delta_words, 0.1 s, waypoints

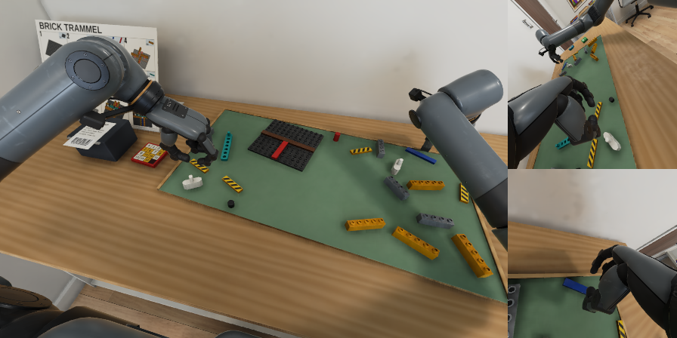R 491 407 466, 0 100 0, 83 0 55, 15, tips 17 25 108, 26 68 109, 6 44 75, -13 40 67. L -124 332 331, 0 100 1, -100 0 3, 7, tips 17 -30 107, 25 -63 109, 6 -44 75, -13 -40 67. Base. Camera 455, 0 73 68, 100 0 0

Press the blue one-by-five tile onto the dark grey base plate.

R left 1 down 7 tipaway 0 open 1t500500500i500500500m500501500r500500500 L right 0 tipaway 0 open 1t500500500i500500500m500500499r500501500 B500500501
